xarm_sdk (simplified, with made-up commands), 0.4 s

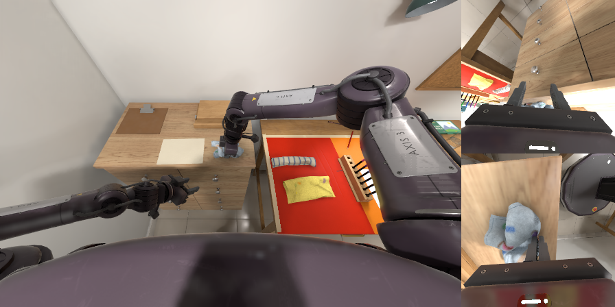R 509 18 926, 0 18 -98, -100 -1 0, 2. L 371 163 915, 49 -40 -77, 64 77 0, 50. Base. Head 0 56. Camera 126 2 1510, 56 0 -83, 0 -100 0
right.set_servo_cartesian([508.7, 17.7, 926.5, 179.8, 10.2, -89.7])
right.set_gripper_position(15)
left.set_servo_cartesian([370.9, 163.0, 914.7, 179.8, 39.7, 140.4])
left.set_gripper_position(386)
base.move(0.0, 0.0, 0.0)
head.move(0.0, 56.0)

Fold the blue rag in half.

right.set_servo_cartesian([501.1, 17.8, 923.7, 179.7, 10.2, -89.7])
right.set_gripper_position(13)
left.set_servo_cartesian([371.1, 163.2, 914.7, 179.8, 39.7, 140.4])
base.move(-0.1, -0.1, 0.0)
head.move(-0.1, 56.0)
